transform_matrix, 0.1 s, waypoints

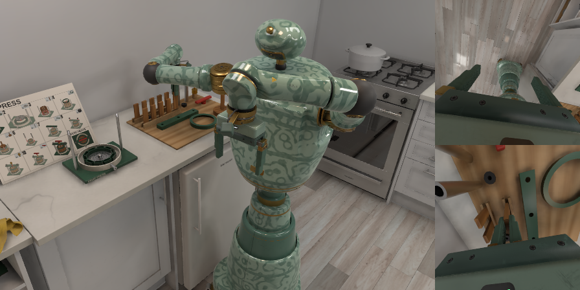R -125 -675 130, 0 -1 -100, 8 100 -1, 9. L 504 144 379, 0 0 -100, 0 -100 0, 110. Base. Camera 1154 562 894, -68 -51 -52, -61 79 2
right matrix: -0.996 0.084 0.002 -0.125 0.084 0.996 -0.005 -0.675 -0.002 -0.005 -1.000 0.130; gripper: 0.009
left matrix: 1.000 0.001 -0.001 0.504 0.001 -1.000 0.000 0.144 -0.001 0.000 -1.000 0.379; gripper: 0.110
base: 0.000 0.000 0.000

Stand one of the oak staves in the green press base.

right matrix: -0.997 0.071 0.000 -0.122 0.071 0.997 -0.001 -0.673 0.000 -0.001 -1.000 0.179; gripper: 0.000
left matrix: 1.000 0.001 0.000 0.505 0.001 -1.000 0.000 0.145 0.000 0.000 -1.000 0.380
